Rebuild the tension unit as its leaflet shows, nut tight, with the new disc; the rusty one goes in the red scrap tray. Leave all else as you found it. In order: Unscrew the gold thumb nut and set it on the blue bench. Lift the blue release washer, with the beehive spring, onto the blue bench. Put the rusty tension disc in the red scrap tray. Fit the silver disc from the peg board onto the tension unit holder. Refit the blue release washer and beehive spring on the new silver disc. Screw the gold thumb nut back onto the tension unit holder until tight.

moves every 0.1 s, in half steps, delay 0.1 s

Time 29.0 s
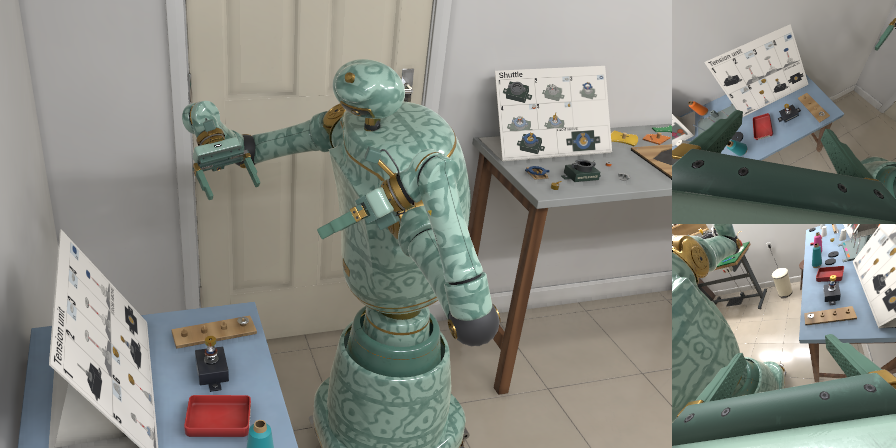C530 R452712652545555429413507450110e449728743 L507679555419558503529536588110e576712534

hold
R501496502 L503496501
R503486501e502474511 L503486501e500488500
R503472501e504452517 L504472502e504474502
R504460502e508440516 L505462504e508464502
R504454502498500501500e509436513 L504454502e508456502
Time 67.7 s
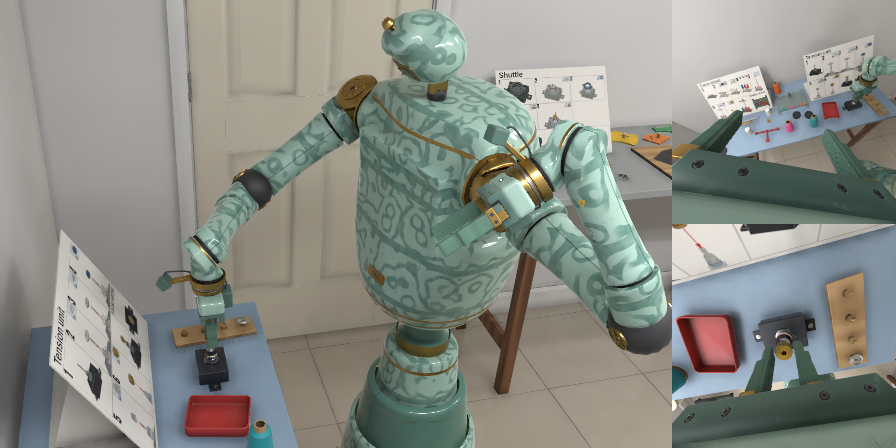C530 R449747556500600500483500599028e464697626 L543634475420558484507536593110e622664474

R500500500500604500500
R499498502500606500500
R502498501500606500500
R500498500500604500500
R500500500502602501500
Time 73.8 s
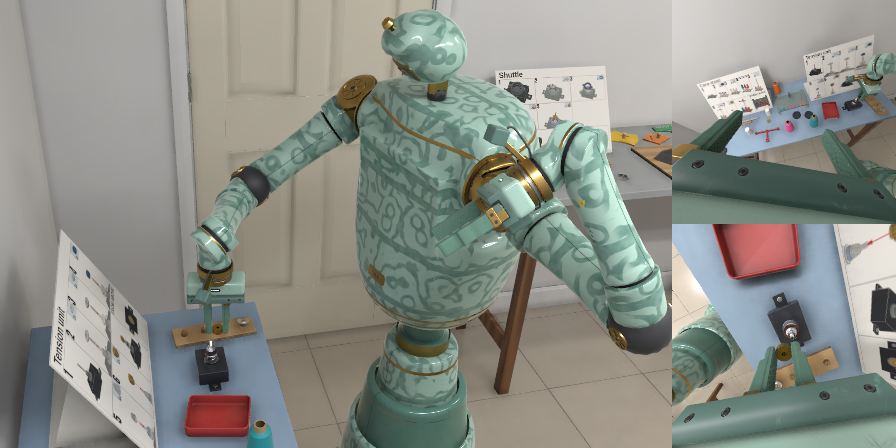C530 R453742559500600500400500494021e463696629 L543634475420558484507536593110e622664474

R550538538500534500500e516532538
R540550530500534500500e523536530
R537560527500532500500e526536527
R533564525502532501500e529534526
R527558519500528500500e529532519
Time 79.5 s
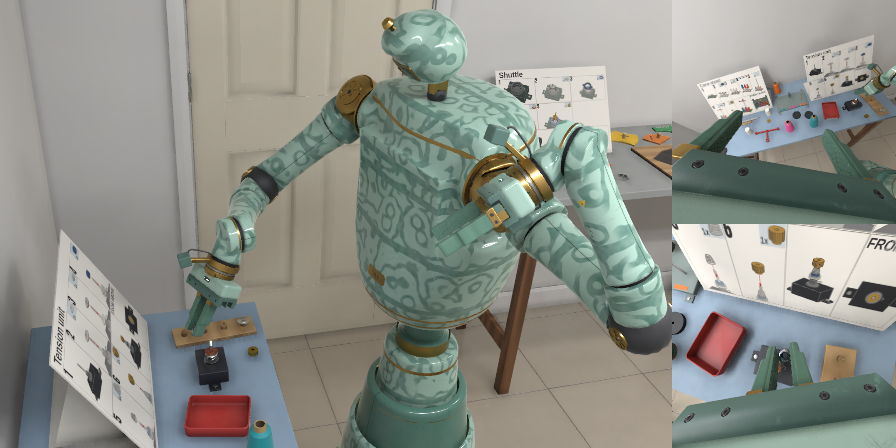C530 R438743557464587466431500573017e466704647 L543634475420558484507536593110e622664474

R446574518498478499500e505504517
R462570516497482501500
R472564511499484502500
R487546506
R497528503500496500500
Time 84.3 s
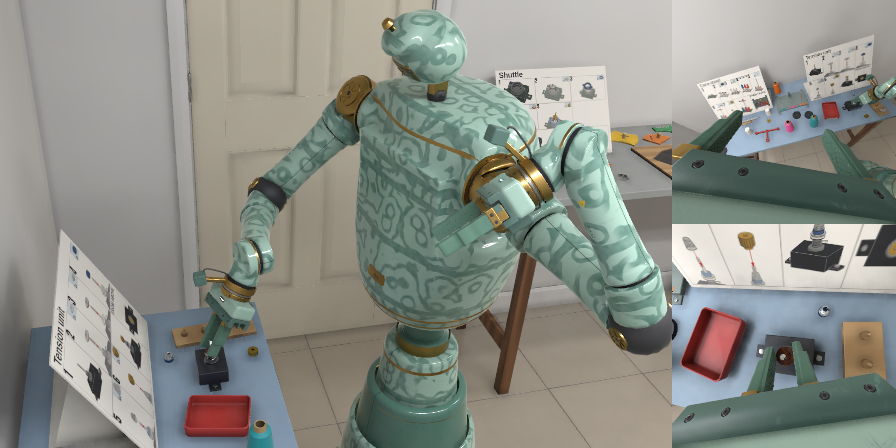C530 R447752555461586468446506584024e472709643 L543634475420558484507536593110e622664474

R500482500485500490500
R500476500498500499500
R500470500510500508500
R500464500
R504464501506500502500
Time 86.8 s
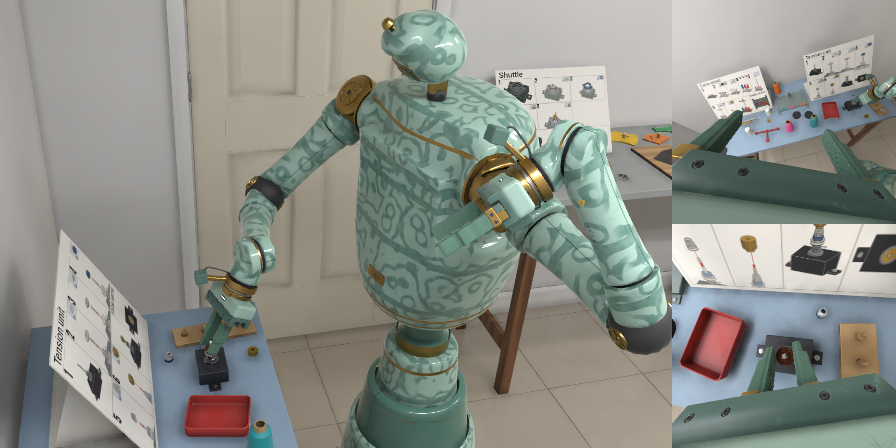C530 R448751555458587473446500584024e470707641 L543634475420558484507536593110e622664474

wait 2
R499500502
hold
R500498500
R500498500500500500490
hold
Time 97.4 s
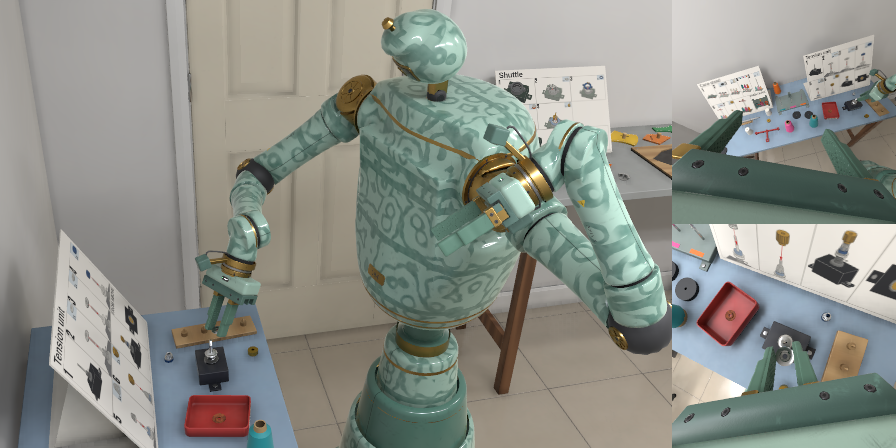C530 R451743558471589464423500564024e464701649 L543634475420558484507536593110e622664474

R484506479
R490510488
R495510496
R500510500
R502514501
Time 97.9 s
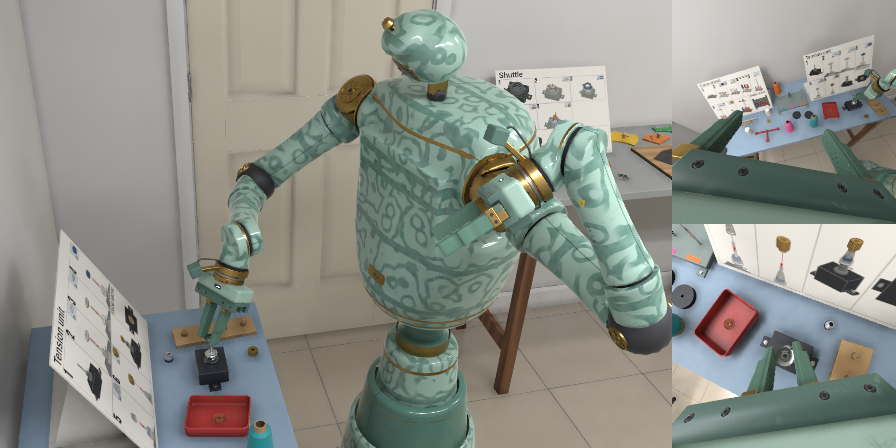C530 R448746554471589465423500564024e465702645 L543634475420558484507536593110e622664474

R500520500
R500524500
R502524501
R502520501
R499518502
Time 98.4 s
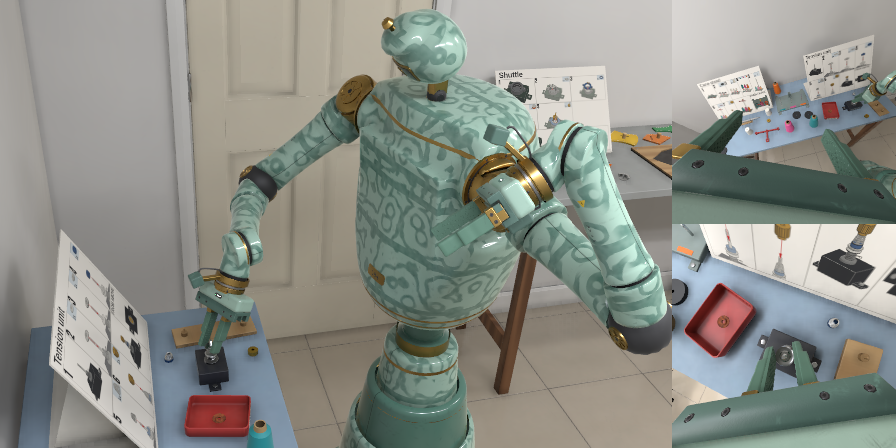C530 R448751554471589465423500564024e466703645 L543634475420558484507536593110e622664474

R499510502
hold
hold
R500500500500500500510
R500500500500500500507
hold
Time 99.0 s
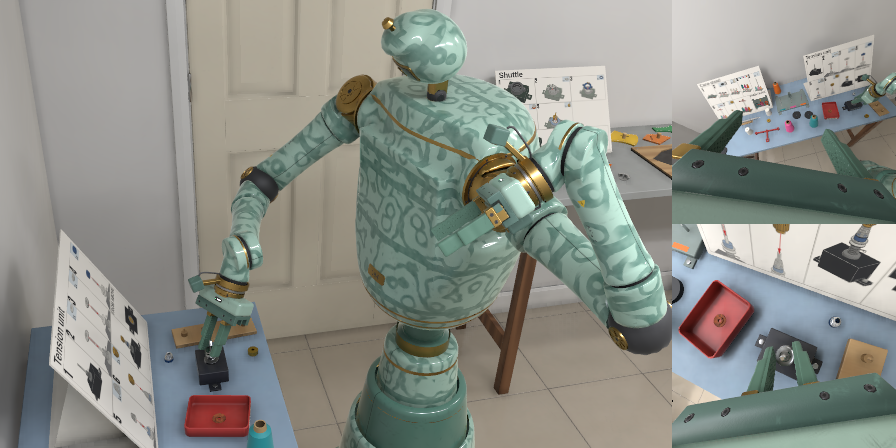C530 R448753554471589465423500564026e467704646 L543634475420558484507536593110e622664474

hold
R502490501
R502472501
R499458502
R500450500
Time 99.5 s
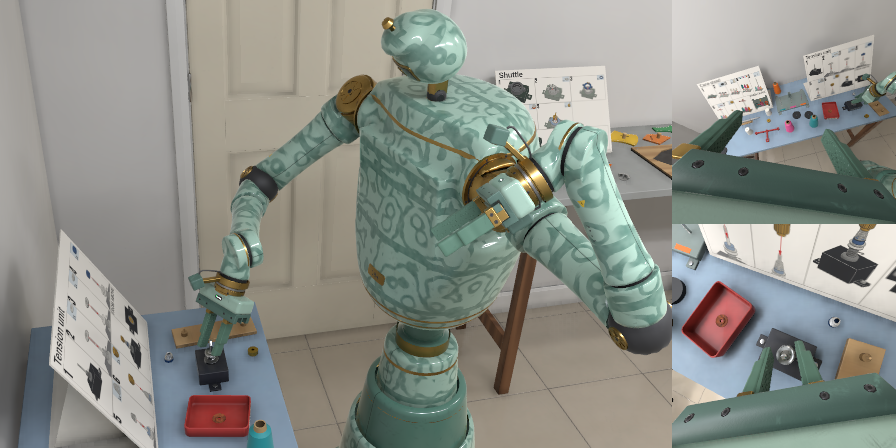C530 R448751554471589465423500564031e466703646 L543634475420558484507536593110e622664474

R487452506499498502497
R466456517497496501500
R446482529497494501500
R436518536497494501500
R435550538497494503497
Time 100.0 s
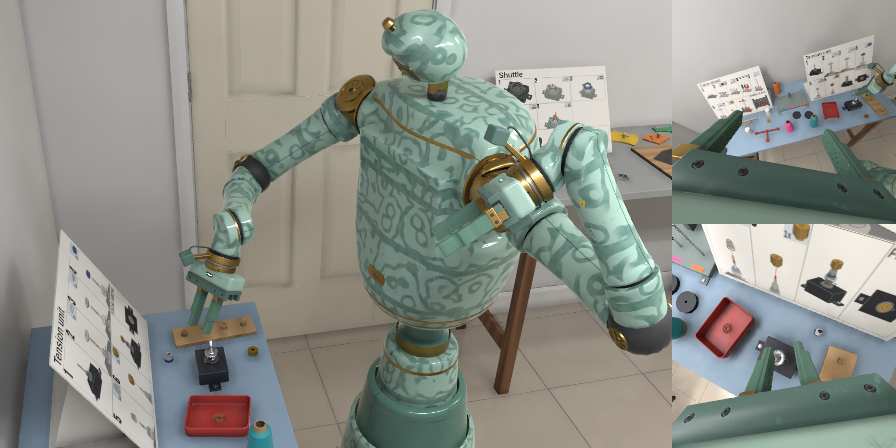C530 R442740558471588463422500562028e462698650 L543634475420558484507536593110e622664474

R443568532494494504500
R457570524495494502500
R470558517497496503500
R483538511e511514504
R496516505499498502500e508510501
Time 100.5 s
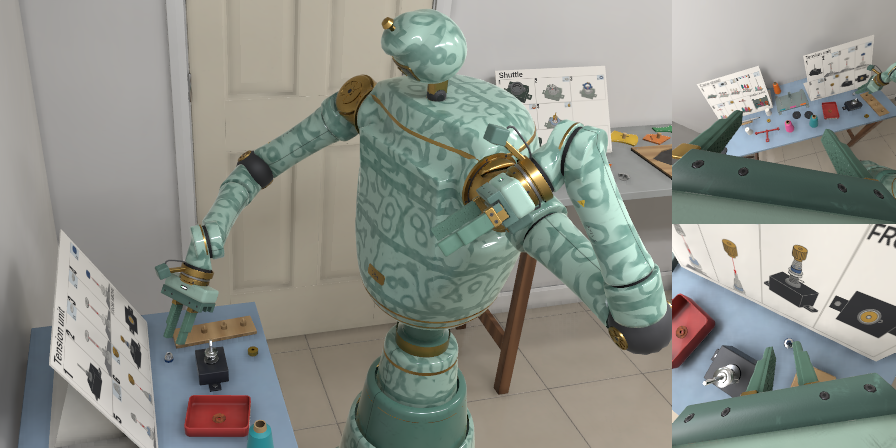C530 R428756565471586458419500558025e464700656 L543634475420558484507536593110e622664474

hold
hold
R500500500
R498508495
R492522486
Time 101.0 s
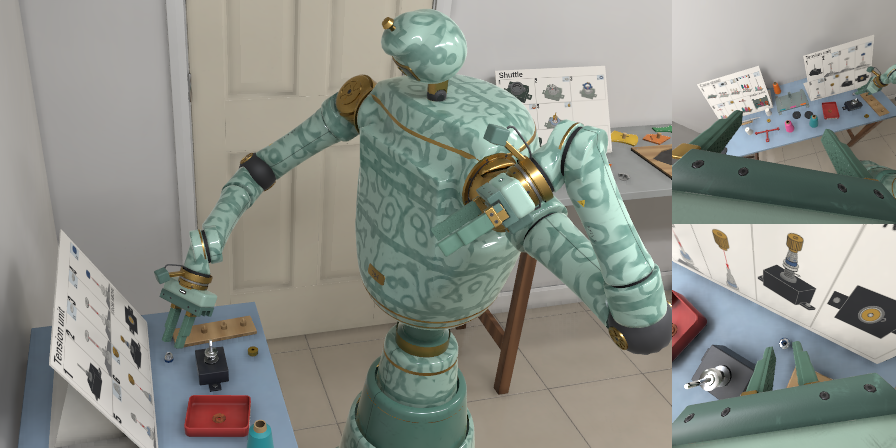C530 R427758566470586458418500557025e465701657 L543634475420558484507536593110e622664474

R489530483
R488530485
R492522488
hold
hold
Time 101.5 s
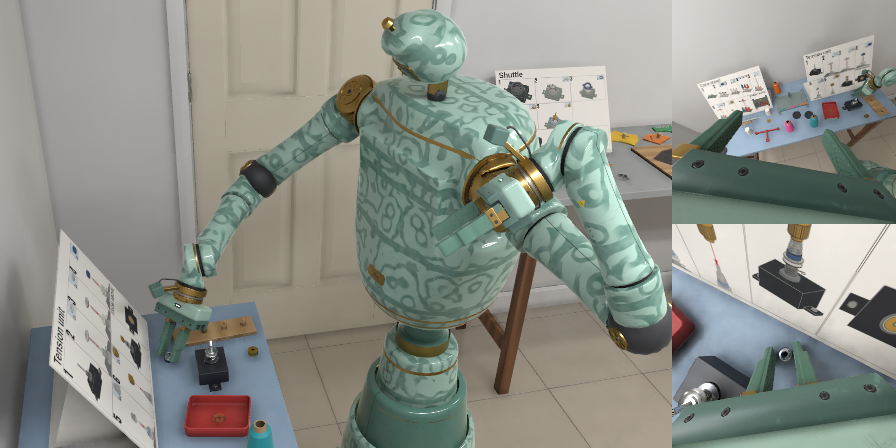C530 R424765562471586458418500557025e466703651 L543634475420558484507536593110e622664474

hold
hold
R500500500500500500490
hold
hold
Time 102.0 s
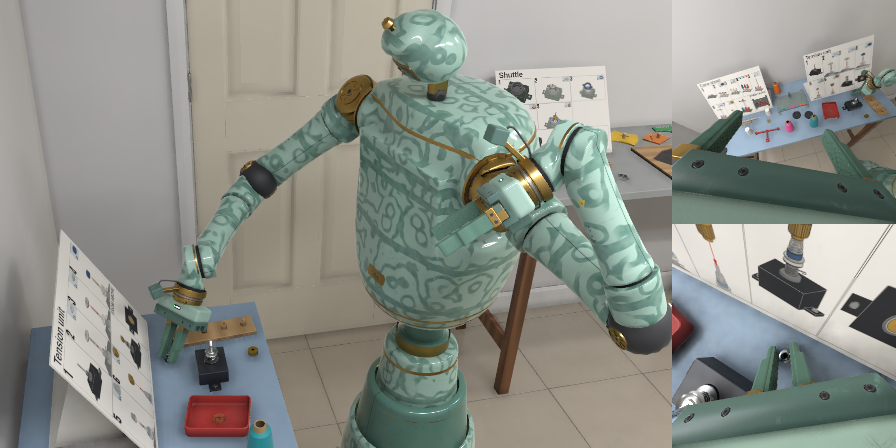C530 R424765562470586458418500557017e466703651 L543634475420558484507536593110e622664474

R500500500500500500497
R500494500
R500486500
R504468500500502500500
R513448499
R522432498500504500500
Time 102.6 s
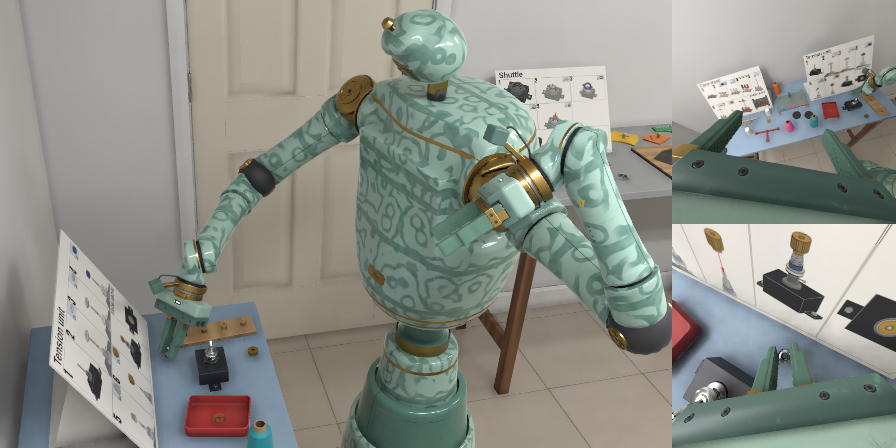C530 R425760562470586458419500558017e465702651 L543634475420558484507536593110e622664474

R529422496500506500500
R541424494501506498500
R556432493501506498500
R569454492
R578484491500504500500
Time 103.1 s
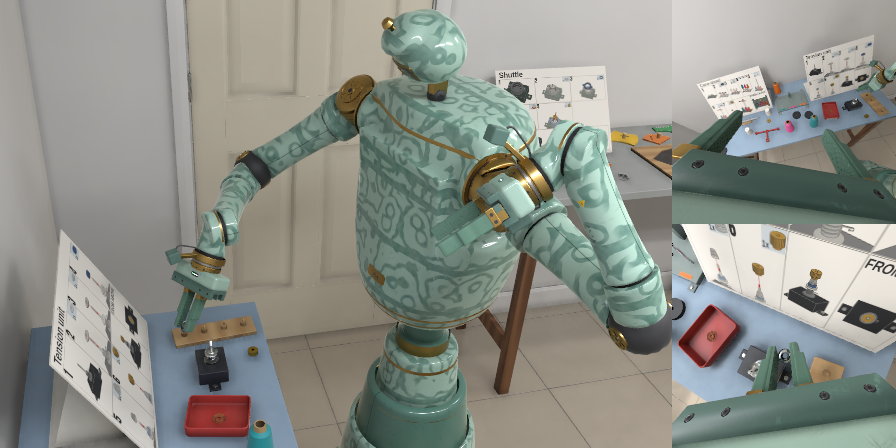C530 R436742560468586459421500562017e462698654 L543634475420558484507536593110e622664474

R572504490500504500500
R558510492500504500500
R538506495
R516502497e508512495
hold
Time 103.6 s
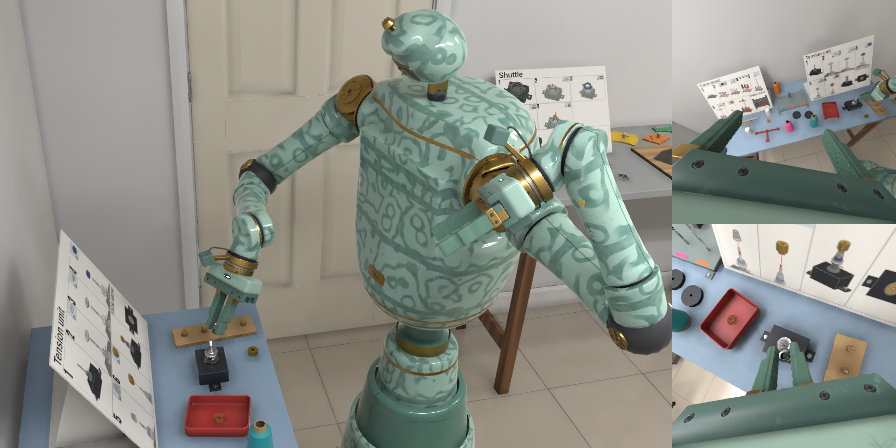C530 R451742558467586460423500564017e465702652 L543634475420558484507536593110e622664474

R500500500
hold
R496500494
R487500484
R484502481
R487508484
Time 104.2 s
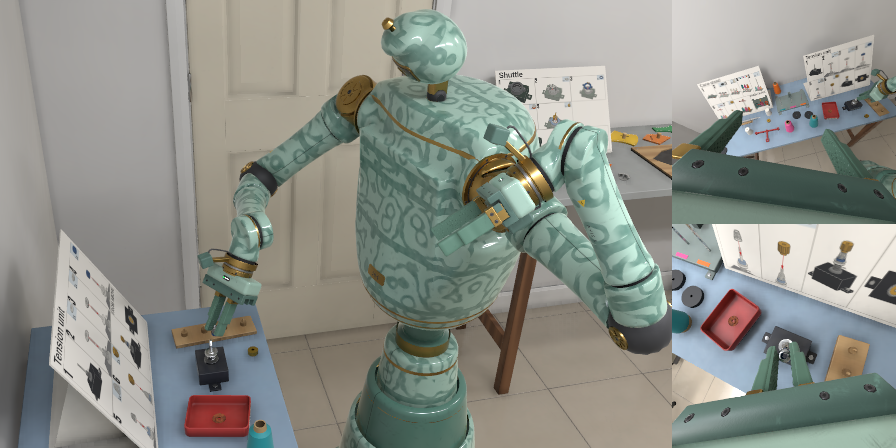C530 R450743557467586460423500564017e466703650 L543634475420558484507536593110e622664474

R495512492
R499510497
R500514500
R500522500
R500528500
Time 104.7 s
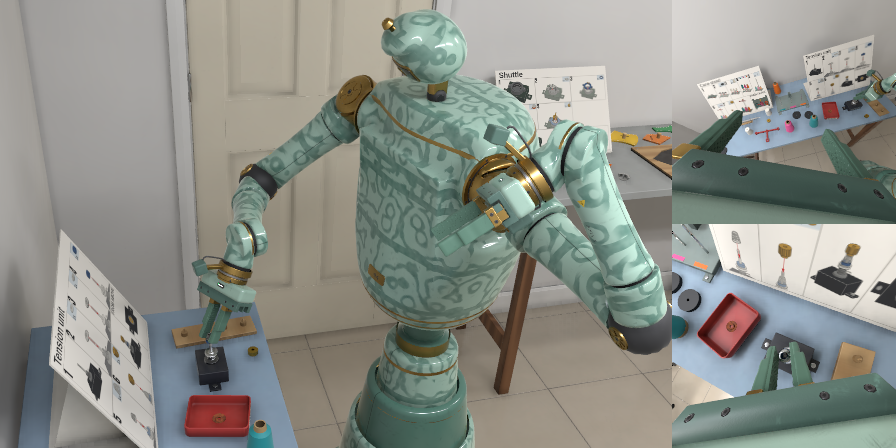C530 R448746554467586460423500564017e466704648 L543634475420558484507536593110e622664474

R501530503
R501522503
R500510500
hold
hold
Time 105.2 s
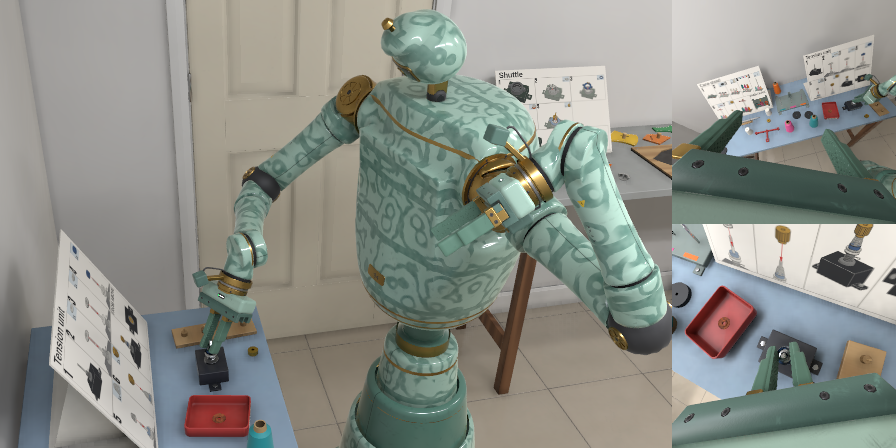C530 R448752554467586460423500564017e468705648 L543634475420558484507536593110e622664474

hold
hold
R502500501500500500510
R502500501500500500507
hold
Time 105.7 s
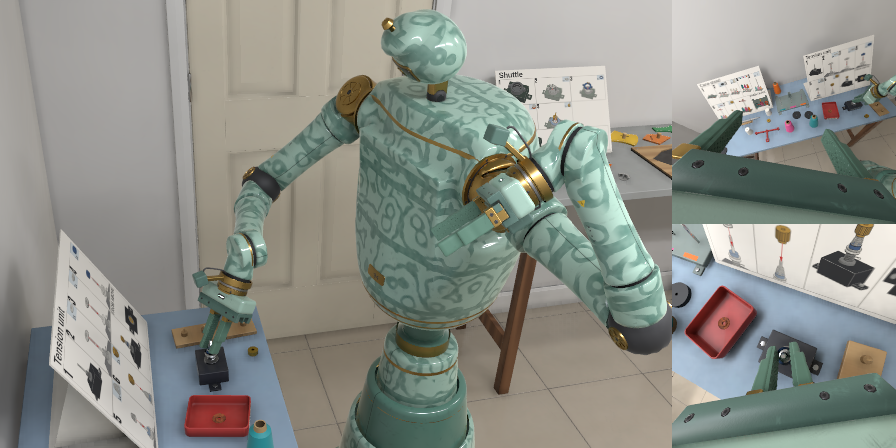C530 R448752554467586460423500564027e468705648 L543634475420558484507536593110e622664474

R500498500
R500490500
R500476500
R499466502
R500458500
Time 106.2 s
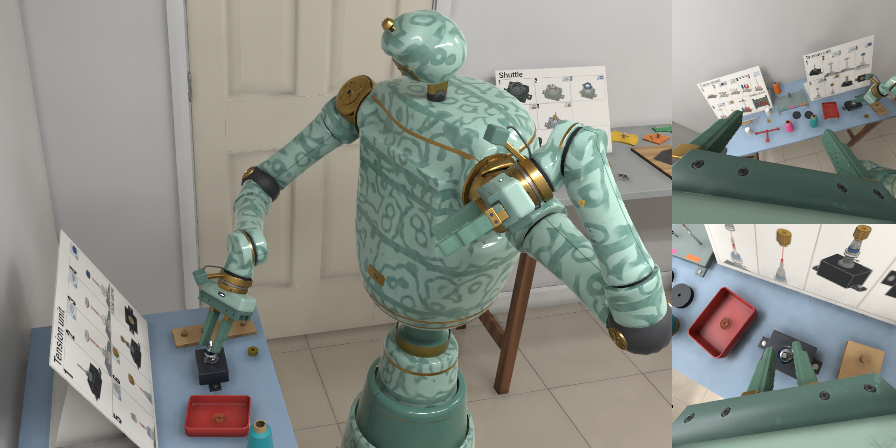C530 R448750554467586460423500564024e467705648 L543634475420558484507536593110e622664474

R506464507506496496503
R522480517516490491500
R539500527522486487500
R560522539527484484500
R561534544530482483503
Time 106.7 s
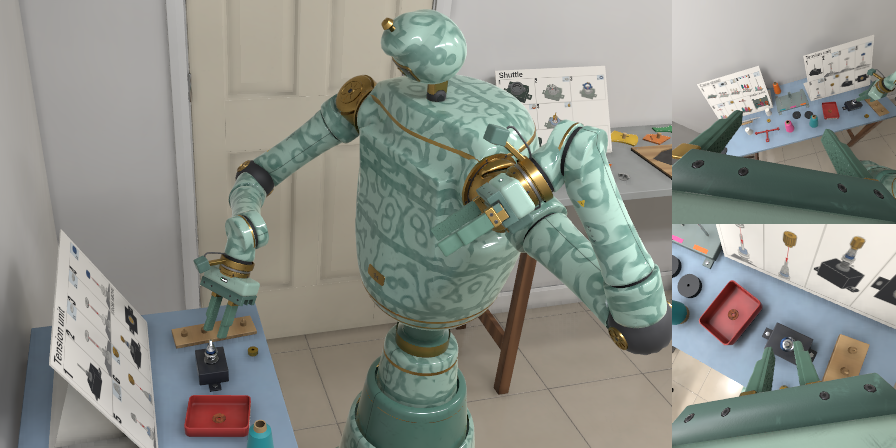C530 R452743557474591466419499559027e464701647 L543634475420558484507536593110e622664474

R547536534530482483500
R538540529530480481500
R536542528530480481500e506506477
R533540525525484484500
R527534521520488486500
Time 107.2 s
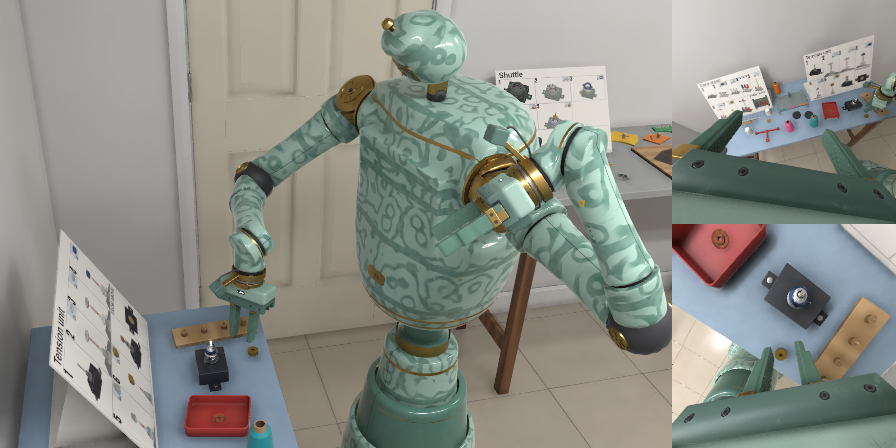C530 R465753567493599490410498544030e464701644 L543634475420558484507536593110e622664474

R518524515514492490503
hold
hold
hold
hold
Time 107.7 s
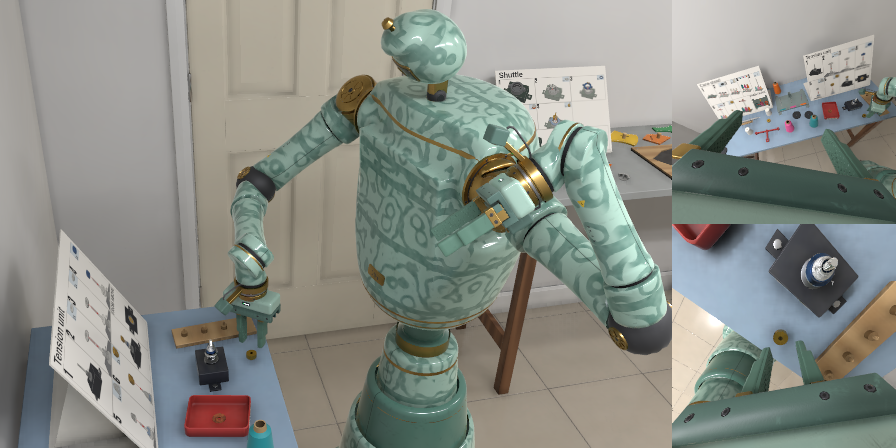C530 R469758570500600500407500538033e465702642 L543634475420558484507536593110e622664474

hold
R498496489500506500500
R495494473500514500500
R494496459502520501500
R492498452500524500500
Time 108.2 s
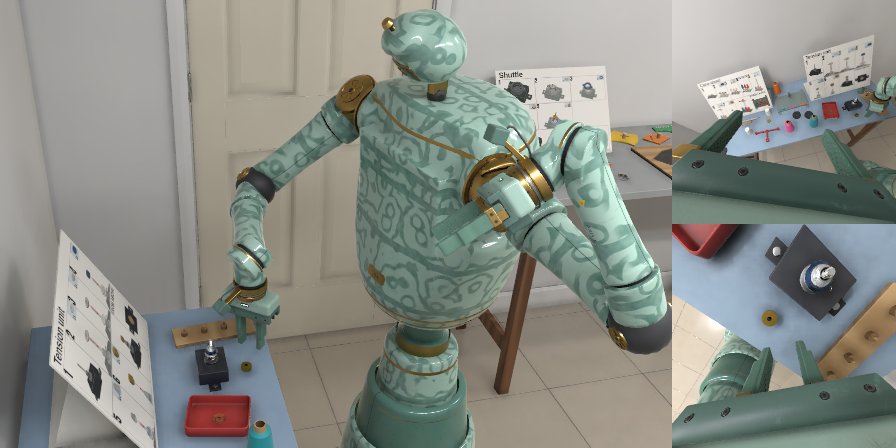C530 R468758567501600500409501542033e465702639 L543634475420558484507536593110e622664474

R494502457499522502500
R497502469499516502500
R498502482
R500500496500504500500
hold
